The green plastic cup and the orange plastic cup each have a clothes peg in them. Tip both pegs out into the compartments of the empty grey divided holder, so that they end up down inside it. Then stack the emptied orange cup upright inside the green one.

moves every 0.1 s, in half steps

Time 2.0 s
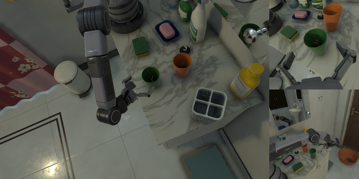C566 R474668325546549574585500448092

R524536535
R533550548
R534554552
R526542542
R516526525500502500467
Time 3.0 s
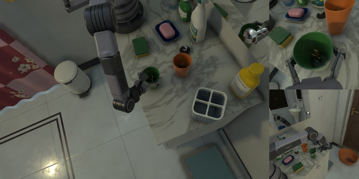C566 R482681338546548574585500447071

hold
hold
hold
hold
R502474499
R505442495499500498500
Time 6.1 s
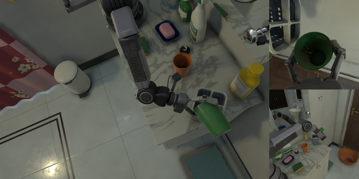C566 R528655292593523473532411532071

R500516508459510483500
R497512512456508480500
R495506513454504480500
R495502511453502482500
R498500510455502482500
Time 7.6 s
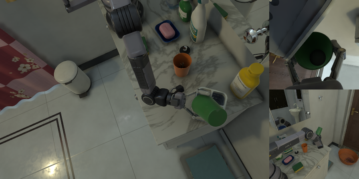C566 R527658295591477466515442580071

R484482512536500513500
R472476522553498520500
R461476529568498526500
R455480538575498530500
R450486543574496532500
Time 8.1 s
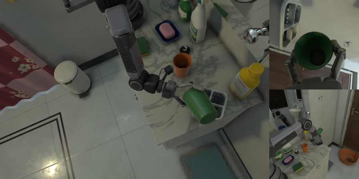C566 R519653302593514465529413541071

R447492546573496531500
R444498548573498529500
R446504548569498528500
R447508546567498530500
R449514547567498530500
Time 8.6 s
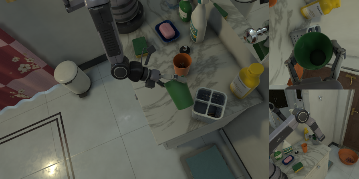C566 R504652316583555491553417482071

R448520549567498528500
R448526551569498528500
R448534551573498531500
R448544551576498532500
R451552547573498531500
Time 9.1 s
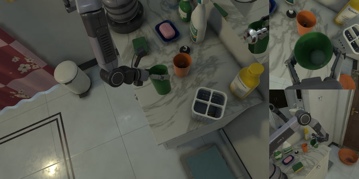C566 R490660329565567535571463440071

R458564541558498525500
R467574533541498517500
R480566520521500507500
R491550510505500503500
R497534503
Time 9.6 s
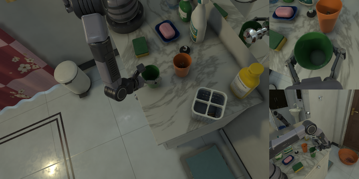C566 R482677337556561557575494434071

R498522500500500500521
R500510498
hold
hold
hold
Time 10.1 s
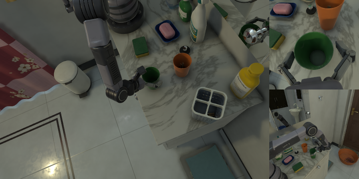C566 R482680337555561557575494434092

hold
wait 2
R489486487
R480468472500498500500
R497448462502494499500
R525436461506488500500
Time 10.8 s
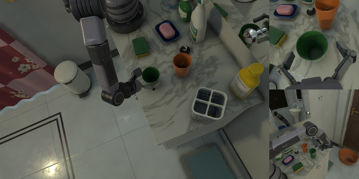C566 R480673332555560559576494435092

R561446481511480499500
R588464504511476497500
R600484522513476497500
R595498531513476499500
R572510533511478499500
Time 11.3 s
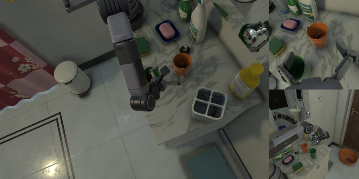C566 R502665333541552575588499453092

R546516528509482498500
R522512518505490497500
R505506505502496499500
R500500500
hold
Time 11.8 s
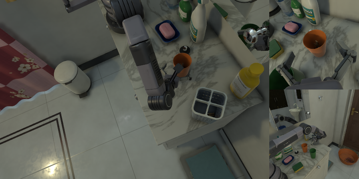C566 R508667337534548581592500461092

R501502502
R508518518
R515538537
R520550551
R521554553
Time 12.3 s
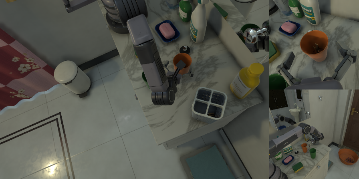C566 R511674344534548581592500461092

R518542542
R512528526500502500467
R505514512
R501504504
hold
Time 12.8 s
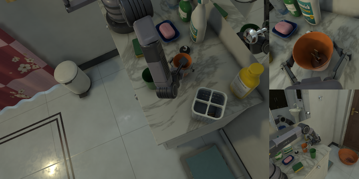C566 R514681351535548580592500460080

hold
hold
hold
hold
hold
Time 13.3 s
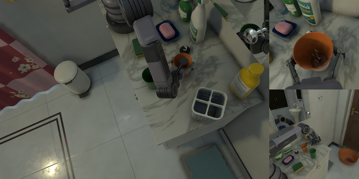C566 R514681351535548580592500460070

hold
R500470498
R501438494498500500500
R504406485493502496500
R507386471487504488500
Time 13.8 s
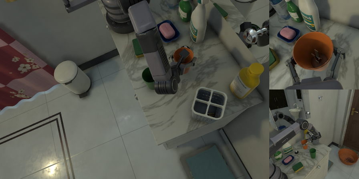C566 R515665348537551578591496459070

R512390452473506477500
R519406435459510467500
R521426425452514461500
R523444417448514460500
R523460411445514463500
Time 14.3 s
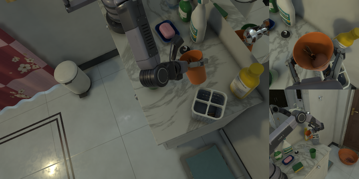C566 R520644328563561549578450462070

R522474408445516465500
R522490408445516465500
R522504408444514467500
R521518410442514469500
R519528418442516470500
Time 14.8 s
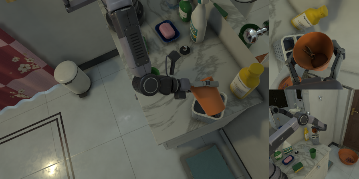C566 R526644304585552507553416490070

R514536429447514474500
R511540443452512477500
R506534462465510485500
R503524480479508493500
R502512492491504496500
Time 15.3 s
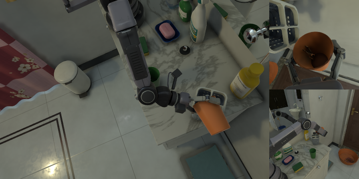C566 R528651292591538484540410515070

hold
R500502500
hold
hold
hold
R502510499488500497500
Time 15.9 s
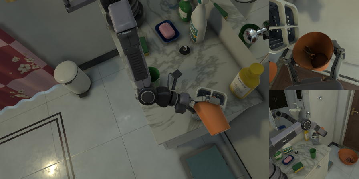C566 R528652292591537483539409515070

R503520497475500492500
R502526499467500485500
R501526502459500483500
R500520508455500482500
R497510512453500482500
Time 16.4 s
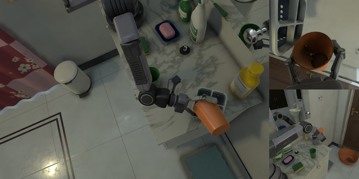C566 R529658293595518474528415545070

R495502513451500481500
R495498511453500482500
R499498506458500485500
R500498502468500488500
R500500502483500494500
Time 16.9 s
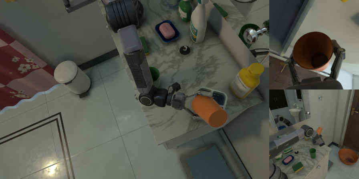C566 R528658295596494472517434573070

hold
hold
R495488505517498506500
R484476512536498513500
R472466522554500522500
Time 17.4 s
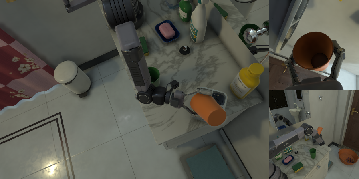C566 R526655296596499472519429568070

R461464529567500528500
R456468536573498529500
R450474541573498529500
R449480545571498529500
R447486546571498529500
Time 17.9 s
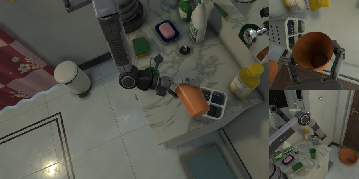C566 R514647307591539486541409511070

R446490550571498529500
R443494551571498531500
R442498555573498531500
R440502557574498532500
R442504555574498532500
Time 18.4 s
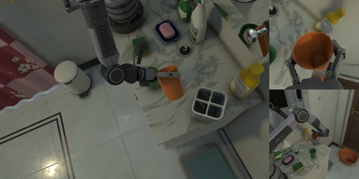C566 R498645321576561523564436456070

R444506556576498532500
R447510554576498532500
R450514551573498529500
R458520543554498522500
R467526531532498512500
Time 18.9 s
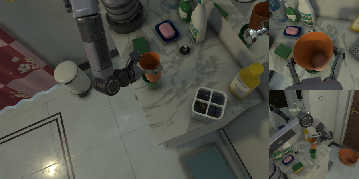C566 R484648335560551562574493433070

R481518516515498506500
R495506505
hold
hold
R500522500
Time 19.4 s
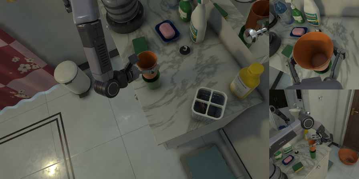C566 R482651337558549565575500434070

R500546502
R500560502
R500562500
R500554500
R500540498
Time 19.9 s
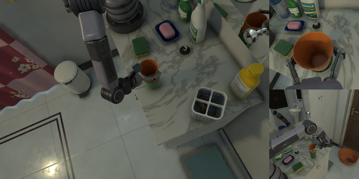C566 R482666338558549565575500434070

R500528500
R502518500500500500522
R500508500
hold
R500502500
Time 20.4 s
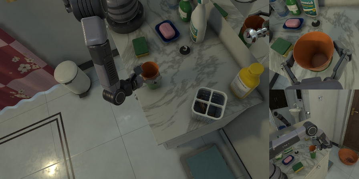C566 R482670338558549565575500434088

hold
hold
hold
hold
R487482486
R473462470
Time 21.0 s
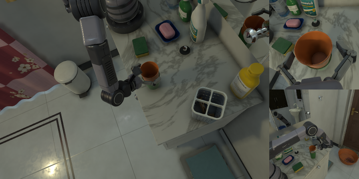C566 R480667335558549565575500434092

R458442454
R452430444
R457438452
R469458467
R484478481
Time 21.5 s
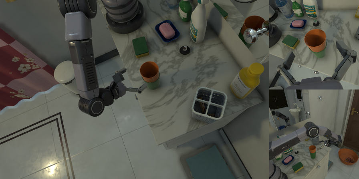C566 R470653324558549565575500434092

hold
R500500500
hold
hold
hold
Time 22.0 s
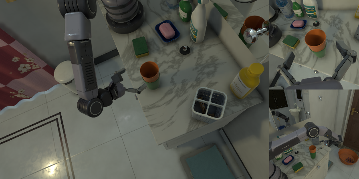C566 R470652324558549565575500434092

hold
hold
hold
